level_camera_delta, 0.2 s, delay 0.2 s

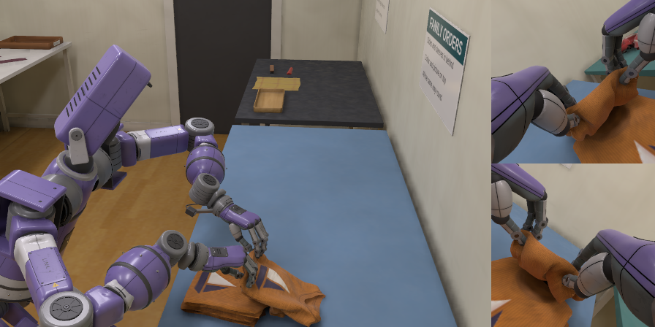R -6 808 1070, 41 89 17, 89 -44 15, 0, tips 22 46 122, 19 62 127, 3 55 124, -12 52 122. L 18 808 1178, 32 90 -31, -77 44 47, 0, tips 14 -45 122, 20 -61 126, 5 -60 126, -13 -53 122. Base. Camera 1720, 0 42 91, 100 0 0

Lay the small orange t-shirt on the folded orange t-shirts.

R472514507500500500500t499532480i500470487m501490495r500500500 L471515505500500500499t507468480i500528487m500515493r500501499 B500500500
